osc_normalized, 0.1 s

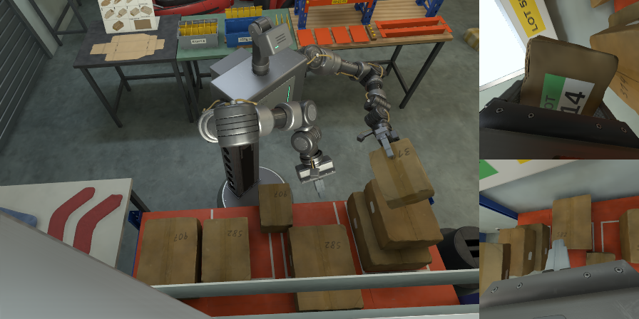R 509 -165 459, 57 -13 -81, -46 -87 -19, 0. L 590 170 394, 77 -64 -1, 36 45 -82, 99. Base. Camera 663 -600 1318, -43 32 -84, 67 74 -6

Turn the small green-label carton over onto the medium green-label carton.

[0.000, 0.000, 0.000, 0.000, 0.000, 0.000, 1.00, 0.009, 0.034, 0.002, -0.068, 0.049, 0.003, -0.64, 0.000, 0.000, 0.000]
